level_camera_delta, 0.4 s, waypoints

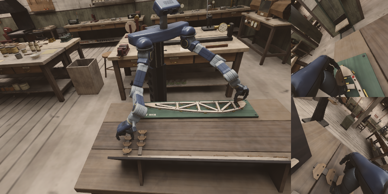R -203 748 625, 0 100 0, -100 0 4, 48, tips 15 4 124, 15 90 125, 7 43 74, -10 40 66, -22 39 60. L 600 717 877, 0 100 1, -97 1 -25, 34, tips 14 -13 125, 15 -79 125, 6 -45 63, -10 -43 56, -22 -42 51. Base. Camera 807, -6 58 81, 99 10 0

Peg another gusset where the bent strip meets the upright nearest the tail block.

R499512501500500500501i500500500m500500499r500501499l500500500 L500500500500500500485t501484498i502515498m500500500r500500500l500500500 B500500500
